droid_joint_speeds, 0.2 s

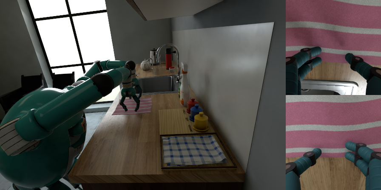R joints 144 6 -88 67 117 -82 88, 385 227 28, 1 1 -100, 100 0 1, 46, tips 0 -32 145, 12 31 146, -12 31 147. L joints 121 116 -88 120 -74 89 -150, 383 424 28, 0 0 -100, -100 -1 0, 46, tips 0 32 146, 12 -31 146, -12 -31 147. Torso joints 379. Base. Camera 570 -633 456, -11 92 -37, 99 7 -11

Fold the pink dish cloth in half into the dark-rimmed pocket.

[-0.08, -0.03, -0.04, 0.04, -0.07, 0.07, 0.03, 0.64, 0.000, 0.000, 0.000, 0.000, 0.000, 0.000, 0.000, 0.000, 0.000, -0.11, 0.00, -0.06, 0.05, -0.07, -0.17, 0.00, 0.63, 0.000, 0.000, 0.000, 0.000, 0.000, 0.000, 0.000, 0.000, 0.000, 0.000, 0.000, 0.000, 0.00]
